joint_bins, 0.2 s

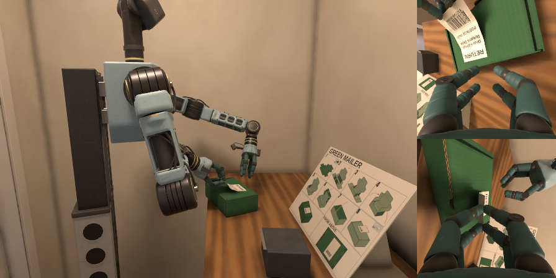R joints 10 19 -77 117 -40 -80 71, 366 27 912, 83 12 -54, 54 8 84, 0, tips 18 -10 131, 19 1 130, -19 -1 129, -19 -13 130. L joints 69 19 -89 49 112 -80 -83, 510 81 895, -34 -43 -84, 18 84 -50, 22, tips 18 20 131, 19 -19 131, -19 -19 131, -19 19 131. Torso joints 781. Base. Camera 19 -887 1260, 30 94 -19, 95 -31 -1

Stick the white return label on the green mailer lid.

128 128 128 128 128 128 128 0 128 128 128 128 128 128 128 128 128 128 128 128 128 128 128 128 128 128 128 50 128 128 128 128 128 128 128 128 128 128 128 128 128 128 128 128
